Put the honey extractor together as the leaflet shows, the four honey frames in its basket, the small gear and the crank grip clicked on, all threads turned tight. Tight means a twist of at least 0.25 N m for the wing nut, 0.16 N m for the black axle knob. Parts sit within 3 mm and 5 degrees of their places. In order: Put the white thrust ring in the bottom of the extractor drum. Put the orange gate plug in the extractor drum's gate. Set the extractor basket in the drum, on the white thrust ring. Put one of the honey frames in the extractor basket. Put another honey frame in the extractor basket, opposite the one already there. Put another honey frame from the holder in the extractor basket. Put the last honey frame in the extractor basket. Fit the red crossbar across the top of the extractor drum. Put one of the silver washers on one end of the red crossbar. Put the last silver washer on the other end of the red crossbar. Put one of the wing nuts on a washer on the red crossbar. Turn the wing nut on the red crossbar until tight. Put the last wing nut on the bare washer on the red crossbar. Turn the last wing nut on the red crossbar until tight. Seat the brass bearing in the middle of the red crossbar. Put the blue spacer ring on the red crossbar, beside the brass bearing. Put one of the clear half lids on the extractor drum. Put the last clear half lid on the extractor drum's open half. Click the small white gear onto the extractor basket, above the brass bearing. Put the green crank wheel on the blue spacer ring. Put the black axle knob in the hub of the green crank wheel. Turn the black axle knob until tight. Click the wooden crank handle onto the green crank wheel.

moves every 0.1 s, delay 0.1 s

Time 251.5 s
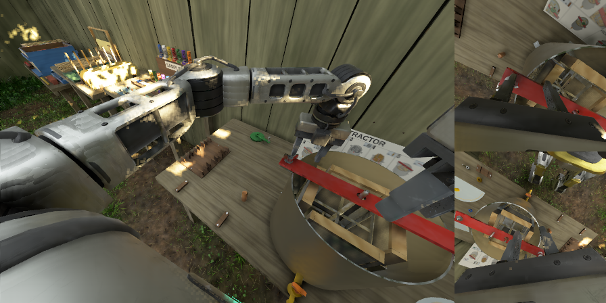C546 R552544268500600500400500492038e615508239 L559586327499600501595501468056e487531321 E526546

L499500485499478500500
L492500491500478500500
L487501496500478500500
L483501505500478500500
L482501510499478500500
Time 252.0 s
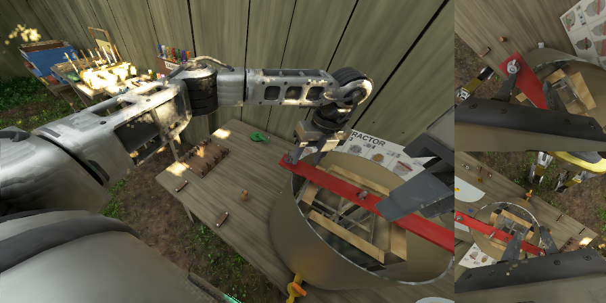C546 R552544268500600500400500492038e615508239 L557586323500600501600500508055e485532322 E526546

L484500518500477501500
L488500525500477501500
L493500526500478501500
L497500526501478500500
L505500521501478500500
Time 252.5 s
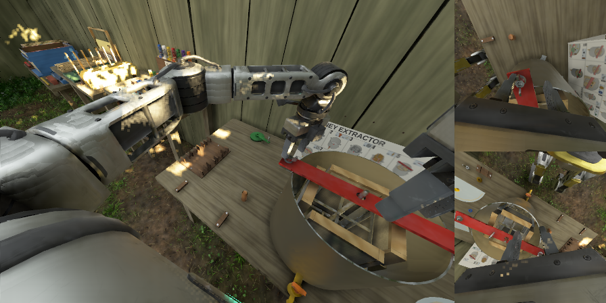C546 R552544268500600500400500492038e616508239 L551586332499600499588501548057e479532325 E526546

L512500515501478500500
L514500506501478500500
L512500497500479500500
L510500492500479499500
L509500489500478499500
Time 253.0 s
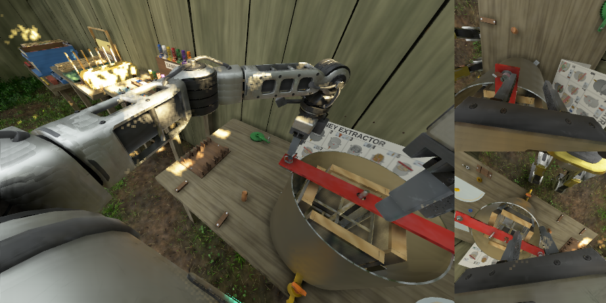C546 R552544268500600500400500492038e616508239 L556586336499600500561501579056e485532323 E526546

L501500486500478500500
L491500486500478500500
L482500490500478500500
L478500494500478500500
L474501500500478501500
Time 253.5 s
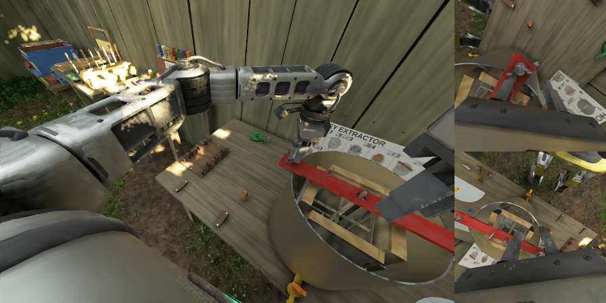C546 R552544268500600500400500492038e615508239 L552586331500600500525500597056e481532324 E526546

L474501503499478501500
L477500509499478501500
L483500514500478501500
L491500517501478501500
L499500517500478500500
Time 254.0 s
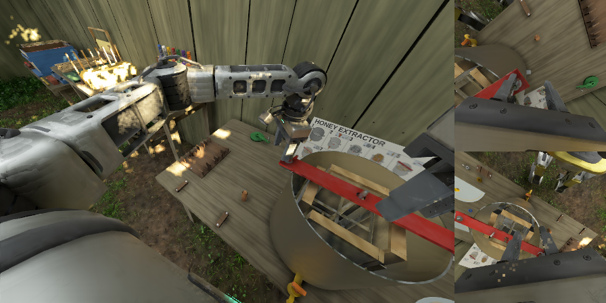C546 R552544268500600500400500492038e616508239 L542586334500600500484500599056e470533328 E526546

L505500514500477500500
L511500510501477499500
L512501501501478500500
L512500495501477500500
L509500487500478500500
